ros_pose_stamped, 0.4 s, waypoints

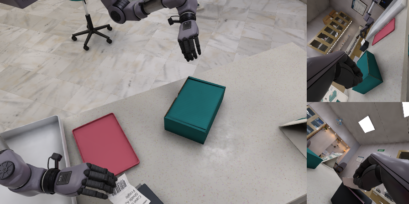R 625 -421 878, 74 36 -56, 51 24 83, 0, tips 15 42 123, 21 52 124, 5 52 125, -11 48 121, -29 49 109. L 608 135 893, 44 -27 -86, -16 92 -37, 0, tips 15 -41 124, 21 -51 125, 5 -50 125, -11 -51 122, -29 -52 110. Base. Camera 882 -565 1487, -36 55 -75, 87 49 -6
right_pose: {position: {x: 0.6253, y: -0.4207, z: 0.8778}, orientation: {x: 0.470, y: 0.748, z: 0.397, w: 0.247}}
right_gripper: {position: 0.0000}
right_thumb: {thumb_x: 0.0149, thumb_y: 0.0421, thumb_z: 0.1231}
right_index: {index_x: 0.0209, index_y: 0.0524, index_z: 0.1245}
right_middle: {middle_x: 0.0050, middle_y: 0.0515, middle_z: 0.1248}
right_ring: {ring_x: -0.0109, ring_y: 0.0482, ring_z: 0.1211}
right_little: {little_x: -0.0285, little_y: 0.0492, little_z: 0.1094}
left_pose: {position: {x: 0.6082, y: 0.1349, z: 0.8933}, orientation: {x: -0.119, y: 0.957, z: -0.168, w: 0.207}}
left_gripper: {position: 0.0000}
left_thumb: {thumb_x: 0.0147, thumb_y: -0.0409, thumb_z: 0.1238}
left_index: {index_x: 0.0208, index_y: -0.0512, index_z: 0.1255}
left_middle: {middle_x: 0.0050, middle_y: -0.0497, middle_z: 0.1250}
left_ring: {ring_x: -0.0111, ring_y: -0.0507, ring_z: 0.1216}
left_little: {little_x: -0.0291, little_y: -0.0522, little_z: 0.1095}
base: {forward: 0.0000, left: 0.0000, turn_left: 0.000}

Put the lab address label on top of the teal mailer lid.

right_pose: {position: {x: 0.6086, y: -0.4069, z: 0.9460}, orientation: {x: 0.469, y: 0.747, z: 0.399, w: 0.248}}
right_thumb: {thumb_x: 0.0162, thumb_y: 0.0497, thumb_z: 0.1203}
right_index: {index_x: 0.0210, index_y: 0.0484, index_z: 0.1230}
right_middle: {middle_x: 0.0050, middle_y: 0.0487, middle_z: 0.1235}
right_ring: {ring_x: -0.0112, ring_y: 0.0485, ring_z: 0.1214}
right_little: {little_x: -0.0285, little_y: 0.0499, little_z: 0.1094}
left_pose: {position: {x: 0.6091, y: 0.1349, z: 0.8937}, orientation: {x: -0.119, y: 0.956, z: -0.168, w: 0.207}}
left_gripper: {position: 0.0004}
left_thumb: {thumb_x: 0.0155, thumb_y: -0.0442, thumb_z: 0.1227}
left_index: {index_x: 0.0207, index_y: -0.0489, index_z: 0.1246}
left_middle: {middle_x: 0.0050, middle_y: -0.0492, middle_z: 0.1245}
left_ring: {ring_x: -0.0116, ring_y: -0.0515, ring_z: 0.1216}
left_little: {little_x: -0.0294, little_y: -0.0525, little_z: 0.1095}
base: {forward: 0.0001, left: 0.0001, turn_left: 0.000}
